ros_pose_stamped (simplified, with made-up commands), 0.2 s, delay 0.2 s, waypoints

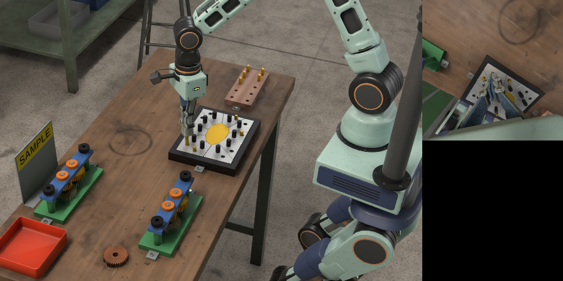R 452 184 82, -2 2 -100, 84 -54 -2, 0. Base. Camera -248 1374 1126, 37 -70 -62, -87 -49 3
pose: {position: {x: 0.4517, y: 0.1840, z: 0.0818}, orientation: {x: -0.879, y: -0.477, z: 0.004, w: 0.011}}
gripper: {position: 0.0000}
base: {forward: 0.0000, left: 0.0000, turn_left: 0.000}

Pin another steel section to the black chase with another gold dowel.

pose: {position: {x: 0.4517, y: 0.1840, z: 0.0618}, orientation: {x: -0.881, y: -0.473, z: 0.006, w: 0.012}}
base: {forward: 0.0000, left: -0.0001, turn_left: 0.000}
